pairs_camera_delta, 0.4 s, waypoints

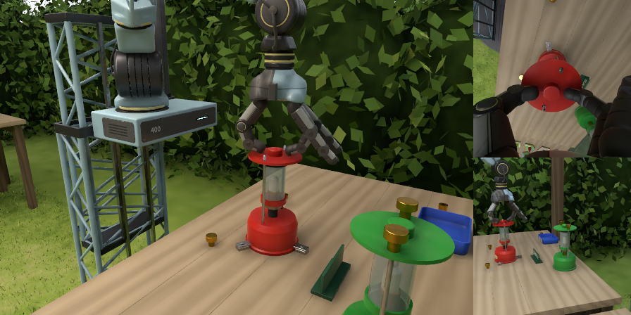R 84 -11 715, 0 95 31, 96 9 -28, 42, tips 0 -35 158, 30 125 157, 0 30 160, -30 119 162. Camera 426, 0 -95 -31

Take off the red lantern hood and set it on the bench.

position x=-1 y=+3 z=+1 rotation rx=-0.1 ry=+0.0 rz=+0.0 grip=-15 thumb thumb_x=+0 thumb_y=+6 thumb_z=+0 index index_x=+0 index_y=+0 index_z=+0 middle middle_x=+0 middle_y=-8 middle_z=+0 ring ring_x=+0 ring_y=+6 ring_z=-6
